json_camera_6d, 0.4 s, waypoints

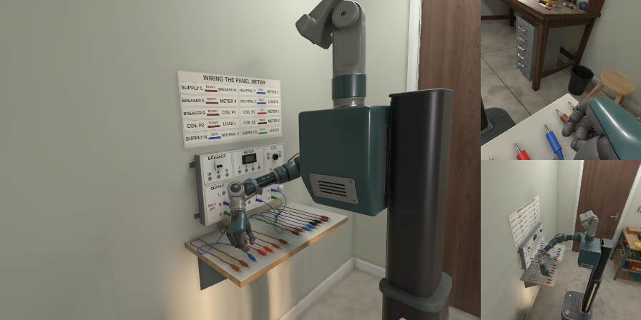R 36 315 872, 41 91 -2, -37 15 -92, 16, tips 17 25 106, 17 68 107, 6 44 74, -10 40 66, -22 39 60. Base. Camera 474, -6 -99 -15
{"arm": {"position": [0.036, 0.315, 0.872], "rotation": [0.832, -0.382, -0.403, -0.373, 0.152, -0.915], "gripper": 0.016, "thumb": [0.017, 0.025, 0.106], "index": [0.017, 0.068, 0.107], "middle": [0.006, 0.044, 0.074], "ring": [-0.010, 0.040, 0.066], "little": [-0.022, 0.039, 0.060]}, "base": [0.000, 0.000, 0.000]}

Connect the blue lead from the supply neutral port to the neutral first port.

{"arm": {"position": [0.042, 0.339, 0.858], "rotation": [0.744, -0.496, -0.448, -0.436, 0.148, -0.888], "gripper": 0.016, "thumb": [0.017, 0.025, 0.106], "index": [0.017, 0.068, 0.108], "middle": [0.006, 0.044, 0.074], "ring": [-0.010, 0.040, 0.066], "little": [-0.021, 0.039, 0.060]}, "base": [0.000, 0.000, 0.000]}
